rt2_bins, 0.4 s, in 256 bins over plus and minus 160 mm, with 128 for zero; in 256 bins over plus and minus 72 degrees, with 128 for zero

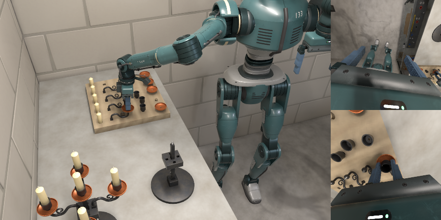R 148 -637 957, 2 -6 -100, 100 3 2, 27. L 417 -4 1257, 0 0 -100, 0 -100 0, 110. Base. Camera 1214 -564 1780, -77 7 -63, 10 99 -2

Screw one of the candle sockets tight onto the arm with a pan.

0 128 128 128 128 128 128 101 128 128 128 128 128 128 0 128 128 128
